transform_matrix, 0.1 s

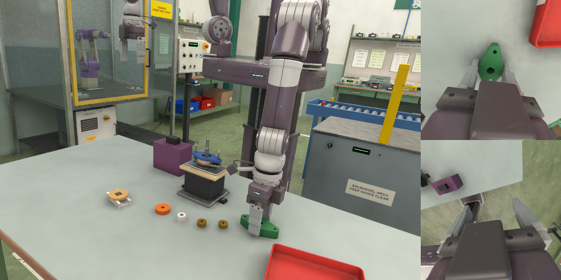R 325 -383 369, 0 -1 -100, 0 -100 1, 94. L 430 286 19, 1 0 -100, 100 9 1, 53. Base. Camera 1004 556 438, -75 -59 -31, -63 77 7
right matrix: 1.000 0.000 -0.001 0.325 0.000 -1.000 -0.009 -0.383 -0.001 0.009 -1.000 0.369; gripper: 0.094
left matrix: -0.092 0.996 0.007 0.430 0.996 0.092 -0.003 0.286 -0.004 0.007 -1.000 0.019; gripper: 0.053
base: 0.000 0.000 0.000

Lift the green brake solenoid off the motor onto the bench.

right matrix: 1.000 0.000 -0.001 0.325 0.000 -1.000 -0.008 -0.383 -0.001 0.008 -1.000 0.370
left matrix: -0.092 0.996 0.007 0.429 0.996 0.092 -0.002 0.286 -0.003 0.007 -1.000 0.017; gripper: 0.070
